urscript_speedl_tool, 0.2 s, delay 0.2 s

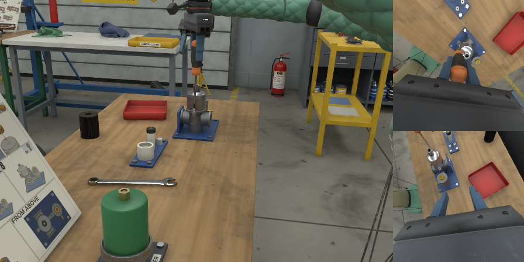R -18 241 1414, -19 75 -63, -96 0 29, 50. L 6 210 1149, 0 100 0, -37 0 93, 29. Camera 467, 1 36 93, 100 -2 0

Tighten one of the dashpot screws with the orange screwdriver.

speedl(in_tool([0.001, 0.002, 0.003, 0.00, 0.00, 0.00]), a=5) # right
rq_move(139) # right
speedl(in_tool([0.001, -0.001, 0.000, 0.01, 0.00, -0.06]), a=5) # left
rq_move(255) # left
